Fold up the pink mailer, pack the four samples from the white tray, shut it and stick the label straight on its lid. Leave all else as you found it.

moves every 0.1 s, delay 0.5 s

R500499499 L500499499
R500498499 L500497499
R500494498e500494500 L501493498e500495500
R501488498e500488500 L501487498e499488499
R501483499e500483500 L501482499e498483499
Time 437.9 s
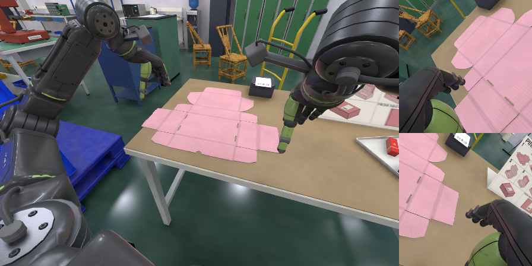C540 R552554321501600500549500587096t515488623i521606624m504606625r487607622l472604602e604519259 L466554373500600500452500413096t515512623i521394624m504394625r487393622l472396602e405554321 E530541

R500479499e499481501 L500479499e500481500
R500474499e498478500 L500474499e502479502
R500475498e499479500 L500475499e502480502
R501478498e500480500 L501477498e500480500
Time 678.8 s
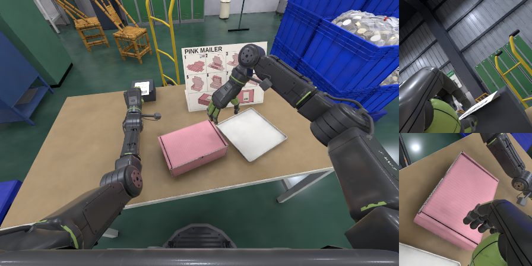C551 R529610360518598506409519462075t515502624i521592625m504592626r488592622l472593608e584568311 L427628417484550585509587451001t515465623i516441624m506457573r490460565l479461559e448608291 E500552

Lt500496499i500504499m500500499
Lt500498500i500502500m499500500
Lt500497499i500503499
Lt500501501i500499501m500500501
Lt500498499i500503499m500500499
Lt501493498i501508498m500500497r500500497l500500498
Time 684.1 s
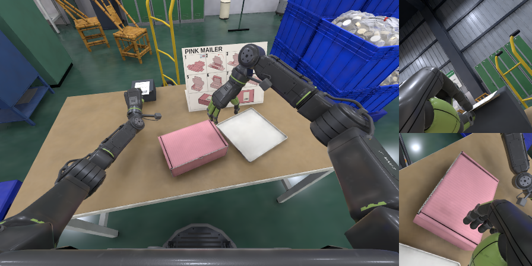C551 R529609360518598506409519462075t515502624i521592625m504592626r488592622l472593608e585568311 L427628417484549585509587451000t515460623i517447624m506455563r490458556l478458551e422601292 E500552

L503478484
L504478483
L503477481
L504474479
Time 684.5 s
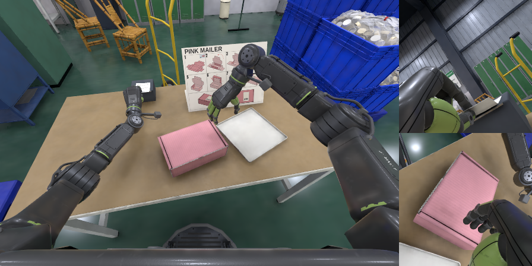C551 R529610360518598506409519462075t515502624i521592625m504592626r488592622l472593608e584568311 L428623414484550585509587451000t516459623i517448624m506455562r490458556l478458551e419603289 E500552

L504470480
L508469480
L519476475500498500500
L530486469500496499500
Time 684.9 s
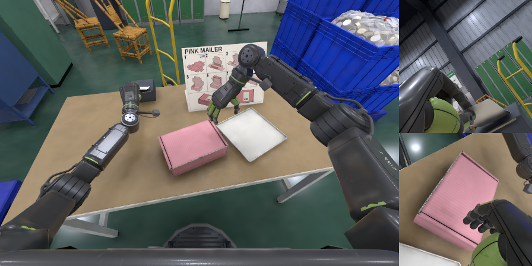C551 R529610360518598506409519462075t515502624i521592625m504592626r488592622l472593608e584568311 L429614408484550585510587451000t516459623i517448624m506455562r490458556l478458551e414605282 E500552

L537493466501495498500
L540498465501495498500
L541500465501495498500
L541500465501494497500e527517495
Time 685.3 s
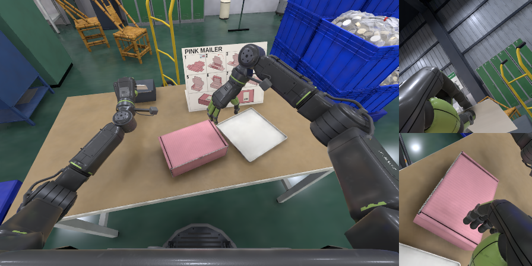C551 R529610360518598506409519462075t515502624i521592625m504592626r488592622l472593608e584568311 L431602399484550585510587451000t516459623i517448624m506455562r490458556l478458551e407604277 E500552

L541500465501494497500
L540500465501495498500
L541500465501495498500
L541500465501494498500
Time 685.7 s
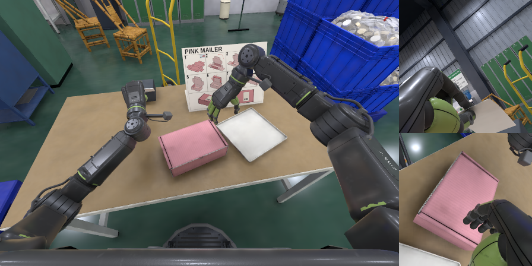C551 R529610360518598506409519462075t515502624i521592625m504592626r488592622l472593608e584568311 L446598385480550584515587452000t516459623i517448624m506455562r490458556l478458551e411610273 E500552

L540500465501494498500e538511495
L540500465501494498500e536507497
L540500465501494497500e538506495
L539500466501495497500e539505492
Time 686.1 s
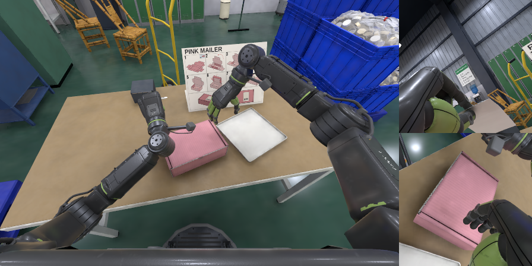C551 R529610360518598506409519462075t515502624i521592625m504592626r488592622l472593608e584568311 L463599370475550583522587455000t516459623i517448624m506455562r490458556l478458551e423617270 E500552

L533500471501496498500t503492497e534504492
L524500479500497499500e525502494
L512500489500498499500
hold
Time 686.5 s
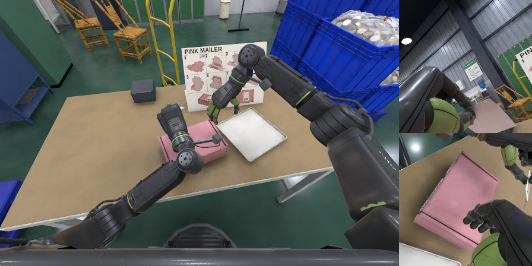C551 R529610360518598506409519462075t515502624i521592625m504592626r488592622l472593608e584568311 L483599353469549581529586459000t516459623i517448624m506455562r490458556l478458551e443623267 E500552

L498499499500500500500
hold
L499500499
L499505497
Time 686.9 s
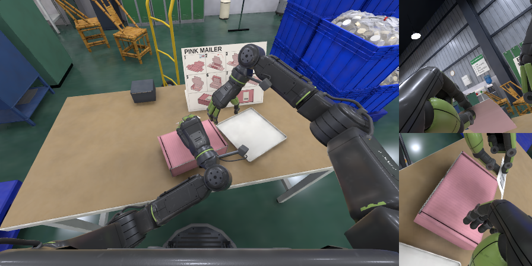C551 R529610360518598506409519462075t515502624i521592625m504592626r488592622l472593608e584568311 L495599343466549580534586461000t516459623i517448624m506455562r490458556l478458551e453624264 E500552

L499511495500501500500
L498516494
L498519493500501500500
L498516494
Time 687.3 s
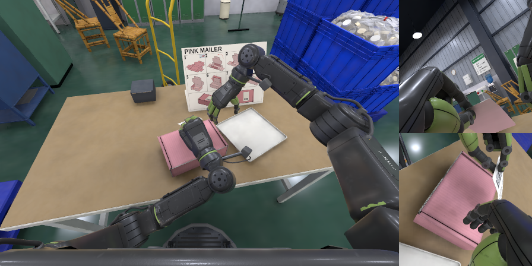C551 R529610360518598506409519462075t515502624i521592625m504592626r488592622l472593608e584568311 L496599342465549580534586462000t516459623i517448624m506455562r490458556l478458551e454624264 E500552

L499513496500501500500
L499510498
R497499499 L499509498
R490500497 L501509495
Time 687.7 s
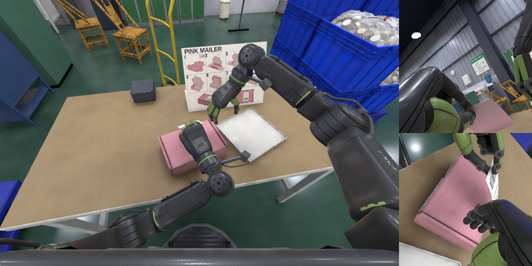C551 R529610360518598506409519462075t515502624i521592625m504592626r488592622l472593608e584568311 L495604340466549580534586461000t516459623i517448624m506455562r490458556l478458551e452625262 E500552

R482502495 L503511491e500500497
R475504493 L504513490e500501497
R470505492 L503513491
R468505492 L502514492
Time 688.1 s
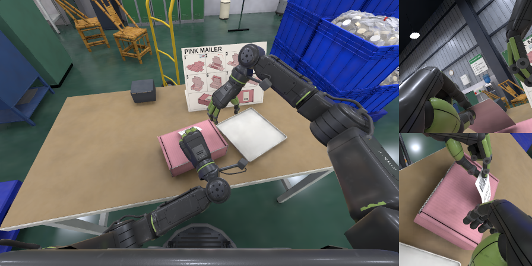C551 R529610360518598506409519462075t515502624i521592625m504592626r488592622l472593608e584568311 L495610339467549581533586461000t516459623i517448624m506455562r490458556l478458551e450626259 E500552

R468504492 L502514493
R468504492500501500500 L501512494
R470506492 L501508496
R478510494 L500504498
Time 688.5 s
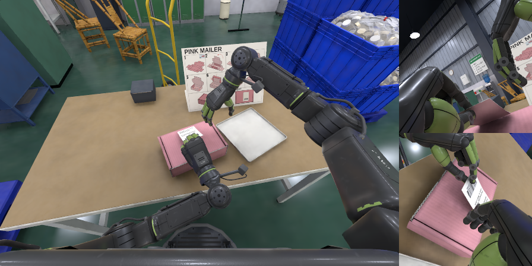C551 R521611358518598506409519462075t515502624i521592625m504592626r488592622l472593608e578570313 L497616336467549581533586461000t516459623i517448624m506455562r490458556l478458551e450627256 E500552

R486513496
R494515498 L500499499
R498515499
R500511499
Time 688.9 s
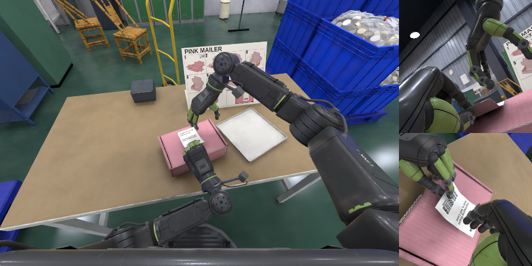C551 R507614355518598505409519462075t515502624i521592625m504592626r488592622l472593608e570571314 L498622333467549581533586461000t516459623i517448624m506455562r490458556l478458551e451627254 E500552

R500507499
R500505499
R500506499
R501506499
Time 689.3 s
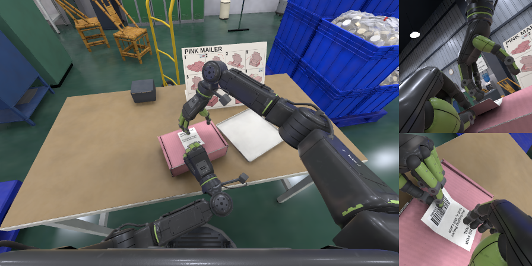C551 R502620354518598505409519463075t515502624i521592625m504592626r488592622l472593608e567575313 L498623333467549581533586461000t516459623i517448624m506455562r490458556l478458551e451627254 E500552

hold
Rm499502501
hold
Rm499503501
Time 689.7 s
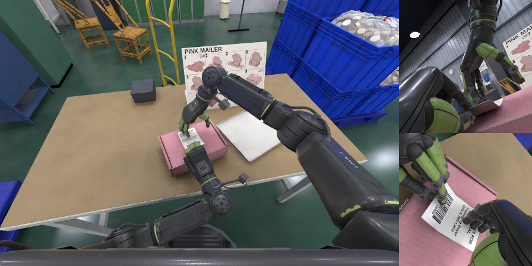C551 R501623354517598505409518462075t515502624i521592625m504591625r488592622l472593608e567576313 L498623333467549581533586461000t516459623i517448624m506455562r490458556l478458551e451627254 E500552

hold
Rm499504501
hold
hold
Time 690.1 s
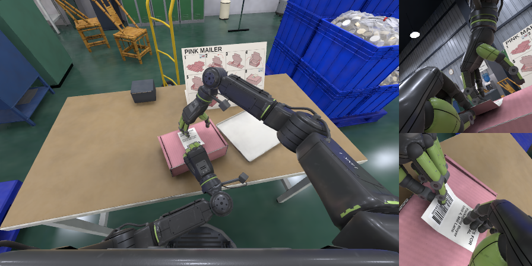C551 R501623355516599506409517462074t515502624i521591625m504590625r488592622l472593608e567576313 L498623333467549581533586461000t516459623i517448624m506455562r490458556l478458551e451627255 E500552

Rm499505501
Ri501501500
L500500500
hold
Rm499506501
hold
Rm499506502
L500498499
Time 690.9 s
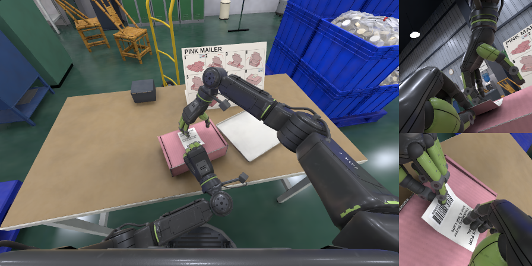C551 R501623355516599505409517462074t515502624i521591625m504590625r488592622l472593608e567576313 L498623333467549581533586461000t516459623i517448624m506455562r490458556l478458551e451627255 E500552

L500497499i501508497
Rm498507501 L500496499t501496499i500504499
Ri499500500 L500495498t499500500i500499500
Rm498508502 L501494497t500502500i500498500
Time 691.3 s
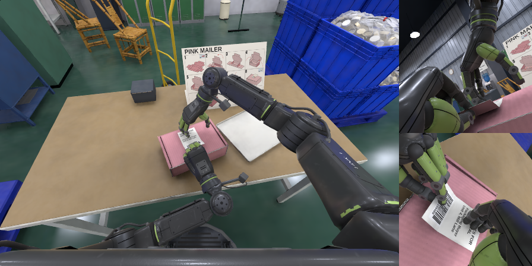C551 R501623355516599506409517462074t515502624i521592625m504591625r488592622l472593608e567576313 L498623334467549581533586461000t516459623i517448624m506455562r490458556l478458551e451627255 E500552

L501494497t500500499
L501493496
L502491494
Rm498508501 L503488492t501504499i499492501m500500502r500502502l500501501
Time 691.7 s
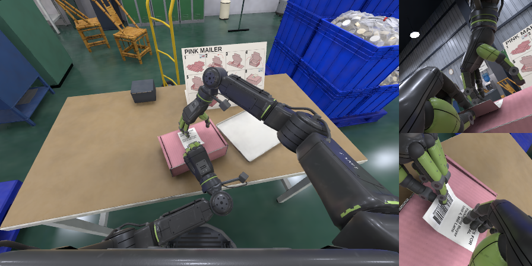C551 R501623355516599506409517462075t515502624i521592625m504591625r488592622l472593608e567576313 L498622334467549581533586461000t516461623i517448624m506455562r490458556l478458551e451627255 E500552

Rm498508501 L504486490t501502499m500501507r500503503l501503503
L505483490t501505499i499490501r500501506l501502505e504499501
L505481489t501499499i499496501m500503505r500500504l500501503
L505481490t501500499i499494501m500501504r500501503l500500502
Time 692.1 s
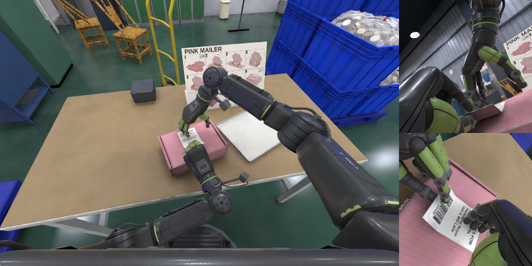C551 R501623354516599505409517462075t515502624i521592625m504591626r488592622l472593608e567576313 L498621333467549580533586461000t515466624i517446624m506455562r490458556l478458551e451627254 E500552

L505483491i499496500m500501503r500500502l500500503
Rm498504501 L504486492t501494498r500500502
Ri499500500m499502500 Lt501491498m500500502r500500502
Rm499500500 Lt501489498m500499502r500500502l500500502
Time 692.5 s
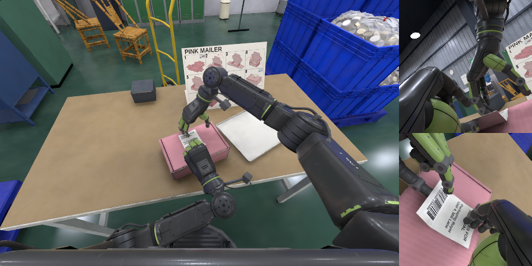C551 R501623354515599505409516462076t515502624i521592625m505593625r488592622l472593608e567576313 L499615330467549580533586461017t515479625i516436625m506457569r490460561l479460555e452627254 E500552

Rm500499500 Lt501488498r500500502
Ri499500501m500498500 Lt501488498
R503506500m500497500 Lt501488498
R504502499502500496500i498500501m500496500 Lt501488498l501500500
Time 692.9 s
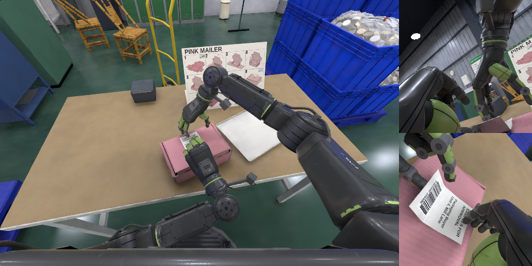C551 R501622354515599504409516462077t515502624i522592625m503596626r488592622l472593608e567576313 L500611328467549581533586461022t515482625i515433625m506457572r490460564l478460558e453627254 E500552

R505496497502499496500m501497499 Lt501488498
R506490496502498497500e506492502 L500498498
R508486492501498499500i500499500 Lt501497499
R511489486 Lt500501500
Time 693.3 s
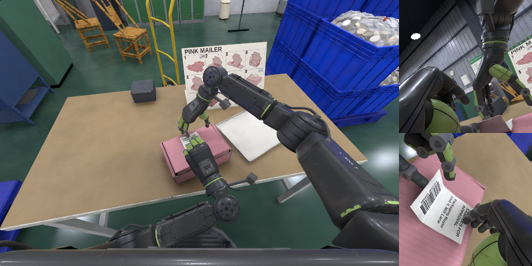C551 R501622354515599504409516462077t515502624i522591625m503595626r488592622l472593608e567576313 L500611328467549581533586461019t515478624i515432625m506457574r490460566l478461559e454627254 E500552

R513495482 L500500500t500503501
R515497482 Lt499504501
R513498484 Lt499505501
R510498487 L499500499t500505501
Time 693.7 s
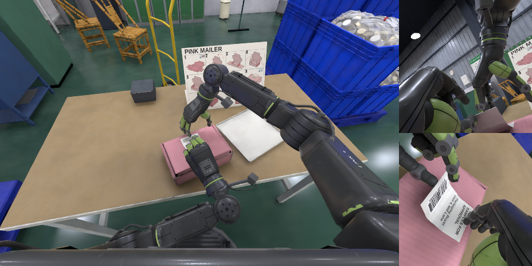C551 R503619353518598506410519460075t515502624i520591626m504592625r488592622l472593608e568574313 L501610327467549581533586461007t516466623i515432625m506457574r490460566l479460559e454627253 E500552

R506500491 L499501499t500504501
R502503496 L499502500t500503501
R500506499 L499503500t500503500
R499509499 L499504500
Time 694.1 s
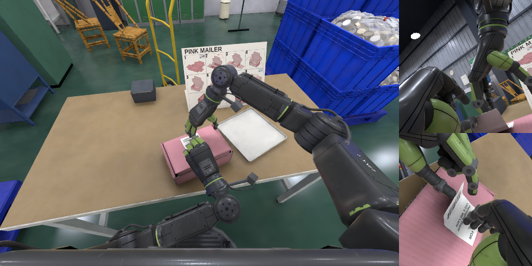C551 R510618345518598506410519460075t515502624i520591626m504592625r488592622l472593608e579575311 L501610328467549581533586461011t515470623i515432625m506457574r490460566l479460559e454627254 E500552

R499510499 L499505500
R499510499i501501499 L499504500t501500500
R499510499 L499504499
R499508499 L499503499t500498500
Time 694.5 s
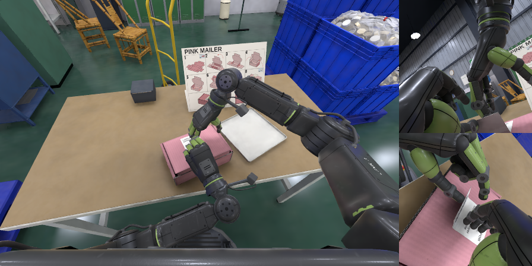C551 R512619343518598506410519460075t515502624i520591626m504592625r488592622l472593608e582576310 L500611328467549581533586461014t515474624i515432625m506457574r490460566l479460559e454627254 E500552

R500506500 L499501500
R501506500 L499500500
Ri500501501m500503502
hold
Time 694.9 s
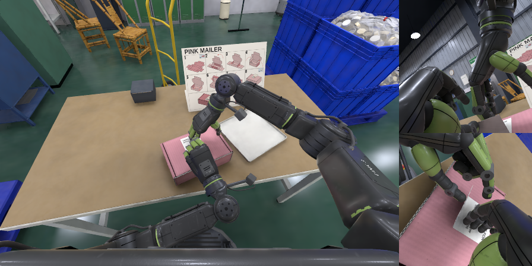C551 R511623343518598506410518460074t515502624i521591625m504591625r488592622l472593608e581578309 L500613328467549581533586461016t515476624i515432625m506457574r490460566l479460559e453627253 E500552

Rm499504502
Ri499501500m499505502
hold
L499498500
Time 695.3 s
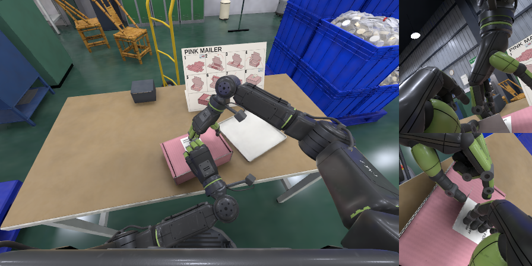C551 R511624344516599506410517459073t515502624i521591625m504589624r488592622l472593608e581579309 L500614329467549581533586461015t515474624i515432625m506457574r490460566l479460559e453627253 E500552

R501507500m499506501 L499496500
R501508500i500502499 L499494500
Rm499507501 L500494500
R501508500 L500494500
R501508500m499508502 L499494499
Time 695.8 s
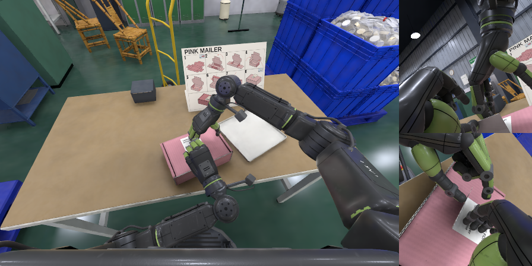C551 R511623344516599506410517459073t515502624i521591626m504589625r488592622l472593608e581579309 L500614329467549581533586461015t515474624i515432625m506457574r490460566l479460559e453627253 E500552

Rm499508502 L499494498
Rm499509502 L500494498e500499503
L500494498
L499495499
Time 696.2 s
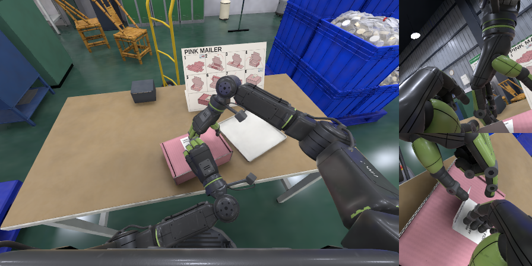C551 R511624344515599506410516459074t515502624i521592625m504590624r488592622l472593608e581579309 L500612329467549581533586461015t515474624i515432625m506457574r490460566l479460559e453627254 E500552

Rm499510502 L500495498
Ri500500501m499510503 L500494498
Rm499511503 L500494498
L500496499
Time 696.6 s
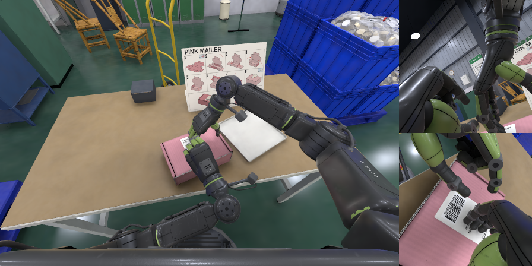C551 R511624344515599506410516459074t515502624i521592625m504590624r488592622l472593608e581580309 L501610328467549581533586461015t515474624i515432625m506457574r490460566l479460559e454627254 E500552

Ri500499500
Rm499512501
hold
Rm499513501
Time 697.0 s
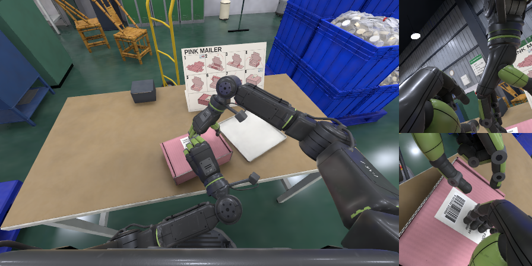C551 R511624344515599506410516459074t515502624i521593625m504590625r488592622l472593608e581580309 L501608327467549581533586461015t515474624i515432625m506457574r490460566l479460559e454627254 E500552

hold
hold
Rm499513501 L497500501
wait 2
Rm499514501 L496490492t500501500
L490483484t500503500i500497500
R500505498 L475489481
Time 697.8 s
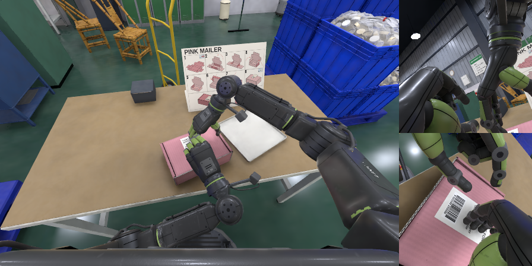C551 R511624344515599506410516460074t515502624i521592626m504590625r488592622l472593608e581580309 L501607327467549581533586461015t515474624i515432625m506457574r490460566l479460559e454627254 E500552

R500500496m498514501 L461500482500499500500t500505500i500495500e464503488
R500495493 L454505483e457501487
R500490490500501497500m500510500 L454506484501498500500t500505500i500495500e459499476
R502491484m501501499 L455506483e464496462
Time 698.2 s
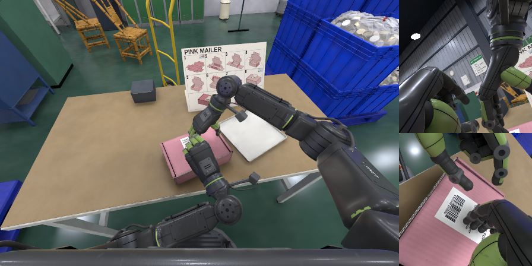C551 R511624344515599506410516460074t515502624i521592626m504591625r488592622l472593608e581580309 L500605326467549581533586461015t515474624i515432625m506457574r490460566l479460559e454627254 E500552

R503494478m501490499 L456506482500498500500t500505500i499495500e461492464
R503499476m501489499 L456506482e456487475
R503502480m501491500 L458506484500498500500t500504500i500496500e455483483
R501506488 L463506487
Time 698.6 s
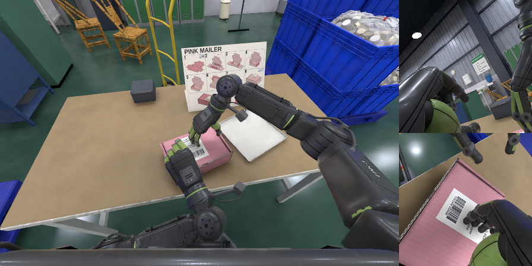C551 R512622342516598506410517460080t515502624i521592626m502601627r488592622l472593608e582579308 L486604317467550580533586461022t515479624i515427625m506456574r490460566l479460559e440628248 E500552

R500509495m500498500 L472504490
R500509498 L485502494
R501507499
R502505500
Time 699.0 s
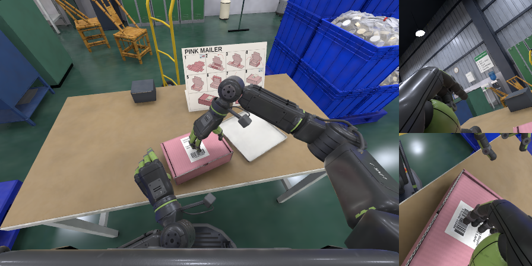C551 R513620334518598506410519461077t515502624i521592626m503596625r488592622l472593608e587579307 L466607310465550580534586461030t515484624i515422625m506456574r490460566l479460559e422624234 E500552

hold
Rm500502501
hold
hold
